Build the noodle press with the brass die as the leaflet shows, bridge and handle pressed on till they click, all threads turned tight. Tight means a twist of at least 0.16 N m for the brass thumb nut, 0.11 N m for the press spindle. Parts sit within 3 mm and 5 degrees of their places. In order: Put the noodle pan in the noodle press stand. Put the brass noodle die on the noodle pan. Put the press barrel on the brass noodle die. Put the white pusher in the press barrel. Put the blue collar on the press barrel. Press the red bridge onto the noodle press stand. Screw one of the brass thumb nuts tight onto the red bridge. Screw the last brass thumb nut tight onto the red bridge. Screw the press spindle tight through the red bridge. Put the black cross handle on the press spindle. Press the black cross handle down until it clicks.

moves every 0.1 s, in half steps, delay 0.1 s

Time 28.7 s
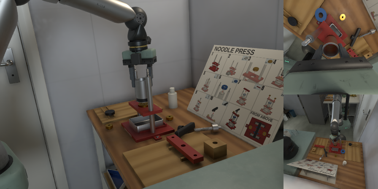C517 R497562460500600500595500470051e420474421

hold
hold
hold
R497506501
R497516501
R500518500
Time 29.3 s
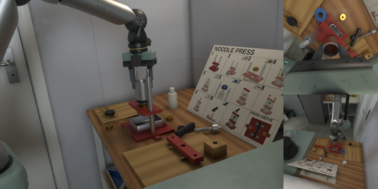C517 R496563460501600500595499470051e420474421

R500514500
R500508500
hold
hold
R500502500499500502524
hold
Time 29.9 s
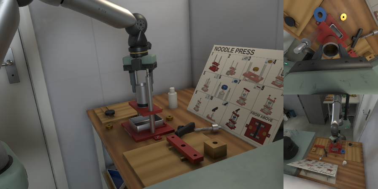C517 R496566460500600500595499470051e421475421

hold
hold
hold
hold
R500474500
R504448501501500498500
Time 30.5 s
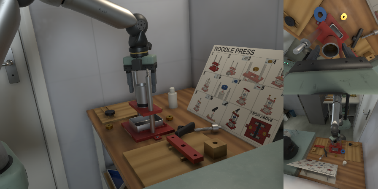C517 R496566460499600499595500470075e422475422

R519446513503506497500
R538460532503514497500
R559486557506522496500
R571510578508530494471
R569530592508530494500
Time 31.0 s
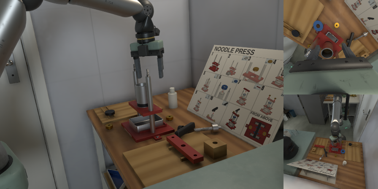C517 R507556470503600503590498457072e425478425

R558540599509528492500
R551546601509528492500
R546548602508526494500
R545548599508524496500
R541544592508524496500
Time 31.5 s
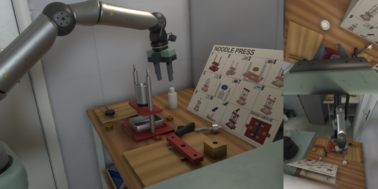C517 R521567497509599508576498435046e439497441

R532534569508518496500
R520522547506512496500
R511510523
hold
hold
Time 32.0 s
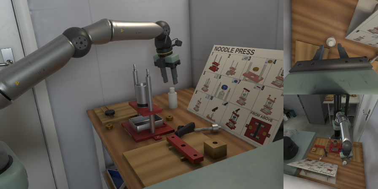C517 R527574511513599511567500426046e446516452

hold
hold
R504522501
R506542502
R506548502
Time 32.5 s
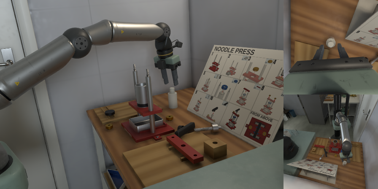C517 R528577511513598511567500426046e446517452

R506536502
R504522501
hold
hold
R500500500502502501460
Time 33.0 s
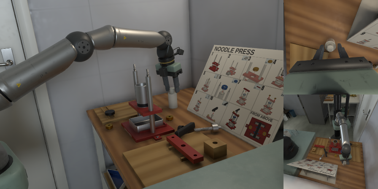C517 R529584511513598511567500426046e447520453

R500500500502502501460
R500500500500500500469
hold
hold
hold
R498478499
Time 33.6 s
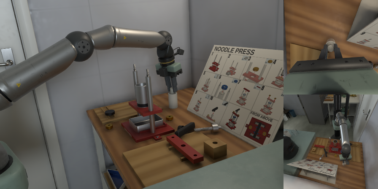C517 R529584511513598512567500426021e447520452

R496456494
R485438476
R473430455
R463420441
R458420436
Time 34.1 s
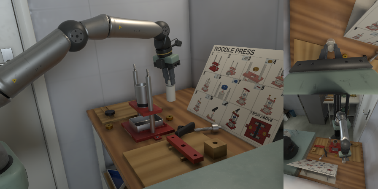C517 R526572506513598512567500426021e443508448

R459420432
R459420432
R457420433
R456422431
R453430425
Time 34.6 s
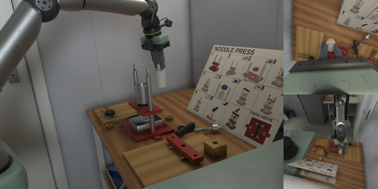C517 R514549487513598512567500426021e429484434

R450440420499498502500
R447466419
R448488422
R459500440
R473504460
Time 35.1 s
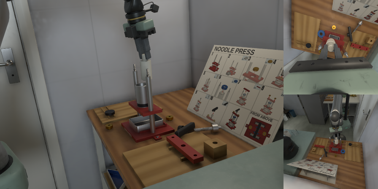C517 R500537466513598512568500426021e412470419

R487504481
hold
hold
hold
R500498500
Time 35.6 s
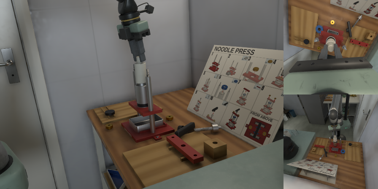C517 R497538460513598512568500426021e408468417

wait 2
R500506500
R500514500
R500516500
R500514500
hold
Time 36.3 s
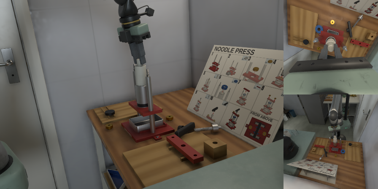C517 R497540460513598512568500426021e408468417

R500502500
hold
hold
R498518499
R498536499
R500546500
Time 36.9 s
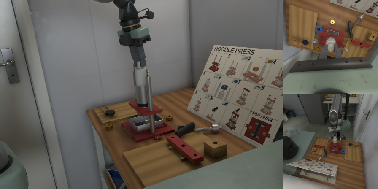C517 R497544460513598512568500426021e408468417

R500550500
R500548500
R500540500
R500530500
R500520500
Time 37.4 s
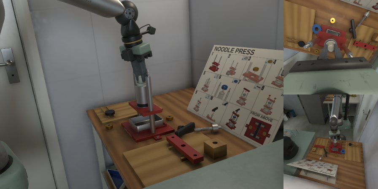C517 R497556461512598512568500426021e411469418

R501510498
hold
hold
R500500500498500499524
hold
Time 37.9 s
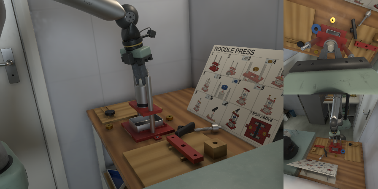C517 R497558460512598512568500426021e412470418

hold
hold
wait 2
R497474497
R494446498
R496432507492496504500
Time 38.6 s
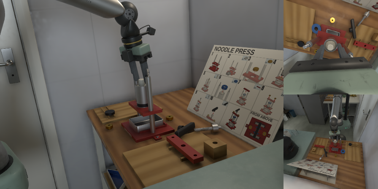C517 R496554460513599511568500426045e411469418

R499432521486492510500
R501444536483490513500
R499460546481490513500
R498484556483490513500
R497506560485492512500
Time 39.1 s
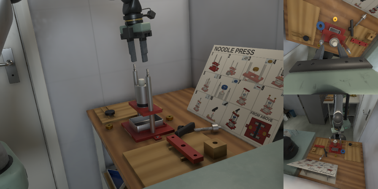C517 R496539469503600498573496432045e415472424

R499530561489494509500
R498550558491494508540
R499578548492494506500e535538535
R500602538494496504500
R499614527496498505500
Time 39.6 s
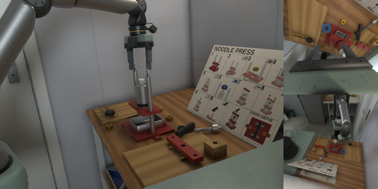C517 R495553484496599488578496437085e425483436

R500618519497498503500
R501616515
R500606513499498502500
R501582511
R501554509
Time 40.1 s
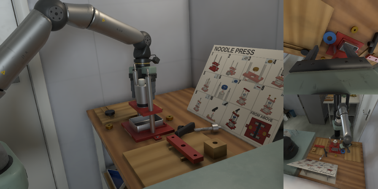C517 R495584489493599485579497438085e433493444

R499524502
R500506500
hold
hold
hold
R499522497
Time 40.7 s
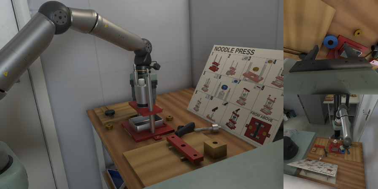C517 R495589489493599486579497438085e435496445

R497542495501500498500
R497546495
R497536497
R499522497
hold
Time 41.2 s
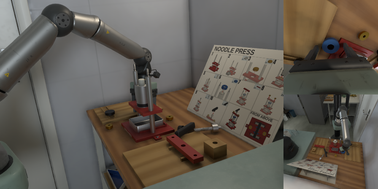C517 R495599488494599486579496438085e436498446

R500500500
R500500500500500500460
R500500500500500500460
R500500500500500500460
R500500500500500500490
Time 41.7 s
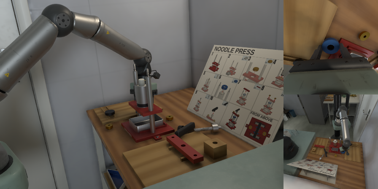C517 R495599488494599486579496438058e436498446

R500500500500500500490
R500500500500500500490
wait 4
R504480512
R510458520
R507436517
R506416508
R504398501
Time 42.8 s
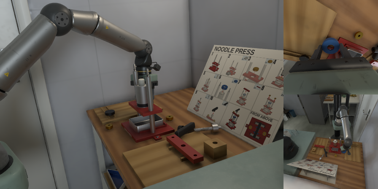C517 R496588492494599486579496438058e435497446

R501390498499500502500
R499384496
R502386494499498502500
R501386492
R499390483499500502500
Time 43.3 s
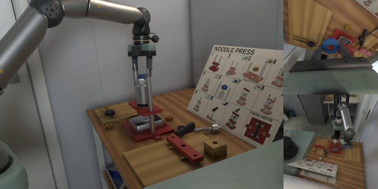C517 R497556491493599486579497439058e431490443

R495404456501500504500
R494426430
R493458420
R492488422
R495512431499500502500
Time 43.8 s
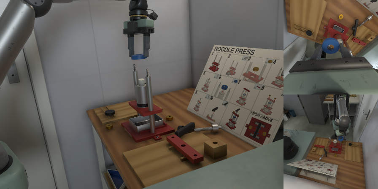C517 R495537475491599487579499439058e426482434

R498526442
R504542455499500502500
R505552466
R506550477
R505538485500500500500
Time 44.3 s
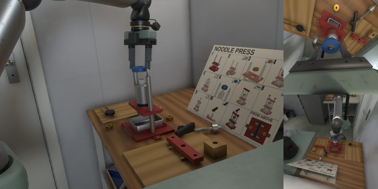C517 R496547461490599486579500439058e423478427

R503522491
hold
hold
hold
hold
R501512503
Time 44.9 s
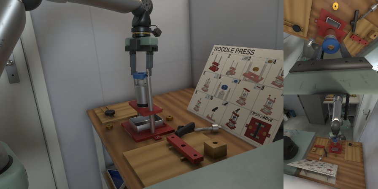C517 R496551460490599486579500439058e423478426

R501524503
R499526502
R500518500
R500510500
hold
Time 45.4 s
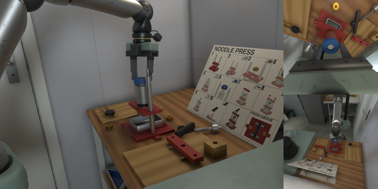C517 R496556460490599486579500439058e424479426

hold
hold
R500508500
R500518500
R500520500
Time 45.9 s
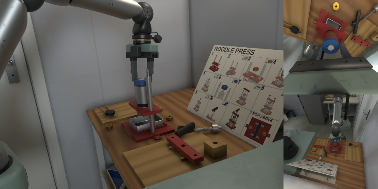C517 R496557460490599486579500439058e425479427

R500514500
R500506500
hold
hold
R502504501499500502512
hold
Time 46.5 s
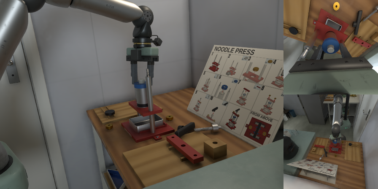C517 R496560460490599487579500439058e425479427

R500502500
hold
hold
hold
R503476503
R506454502501498498500
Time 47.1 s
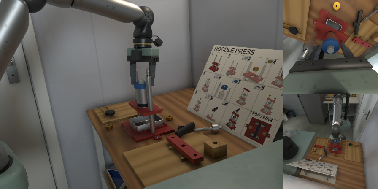C517 R496560460489598486579500439070e425479427

R511456485504482499500
R520472460509464499500
R531494430513442498500
R539510408516426497500
R543532403514430496500
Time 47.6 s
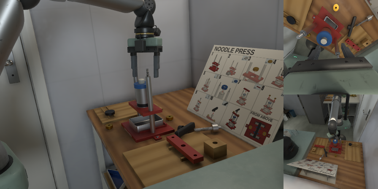C517 R501552452493599490593502463070e424477421

R543550409511442497500
R540564418507456498500
R538574422505466497500
R539578427503472497500
R540578425503474499488
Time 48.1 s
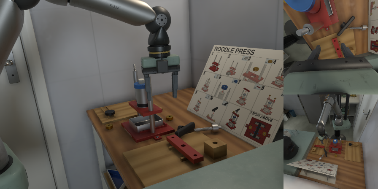C517 R513566427498600498599502514070e430479408

R537574428503474499500
R533568433501476498500
R525554451501482498500
R516534470501490498500
R508514484501496498500
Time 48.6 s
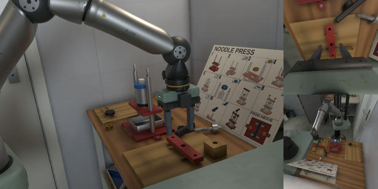C517 R522586409499600500593501536058e441488399

R504504495
R500500500500500500500
hold
hold
R499522502
R499544502
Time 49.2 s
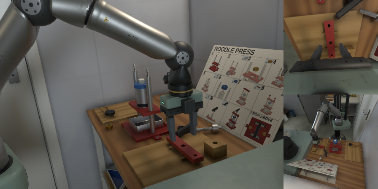C517 R523588407500600500593500538058e443489398

R499548502
R499536502
R500520500
hold
hold
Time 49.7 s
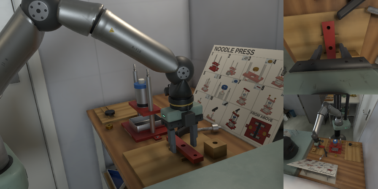C517 R523597408500600500593500538058e446493398

R500500500500500500460
R500500500500500500460
R499500502500500500460
R499500502500500500490
R500500500500500500490
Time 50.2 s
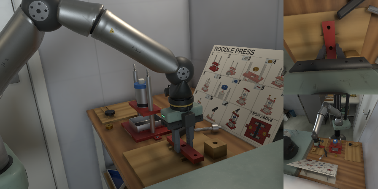C517 R523598408500600500593500538031e446493398

R500500500500500500490
hold
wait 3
R499476502
R499450504
R494422513
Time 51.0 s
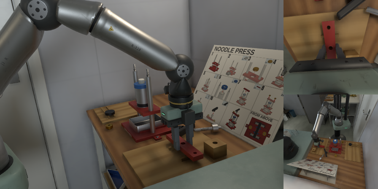C517 R523594408500600500593500538032e445492398

R489402522
R486388529
R486386531
R483386532
R482384534
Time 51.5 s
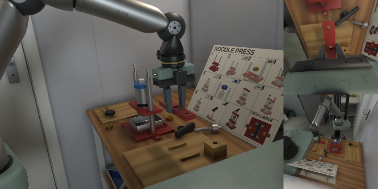C517 R520566415500600500593500538032e435482401

R482386536
R479392544
R469412563
R460438584
R453472598
